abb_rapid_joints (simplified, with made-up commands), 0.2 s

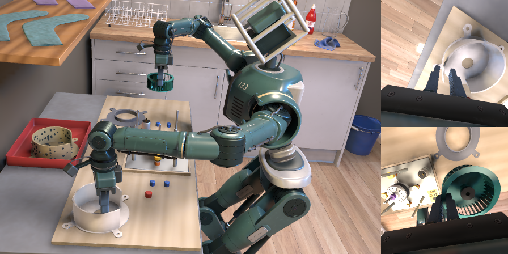R joints 121 46 -100 109 -65 96 -118, 403 -183 224, -1 0 -100, 0 -100 0, 9. L joints 106 57 -110 68 -80 88 -156, 526 453 108, -1 0 -100, 26 -96 0, 22. Torso joints 304. Base. Camera 390 1326 800, -7 -89 -45, -99 3 9
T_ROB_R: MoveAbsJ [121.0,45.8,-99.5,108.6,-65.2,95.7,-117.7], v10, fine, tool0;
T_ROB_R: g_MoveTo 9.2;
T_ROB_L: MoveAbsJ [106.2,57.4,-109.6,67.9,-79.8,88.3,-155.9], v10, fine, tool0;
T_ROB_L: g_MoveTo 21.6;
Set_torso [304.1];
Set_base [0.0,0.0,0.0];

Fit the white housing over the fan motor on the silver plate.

T_ROB_R: MoveAbsJ [121.0,45.7,-99.5,108.5,-65.2,95.8,-117.7], v10, fine, tool0;
T_ROB_R: g_MoveTo 0.0;
T_ROB_L: MoveAbsJ [105.2,57.9,-109.7,68.6,-80.2,87.1,-155.7], v20, fine, tool0;
Set_base [0.1,0.0,0.0];
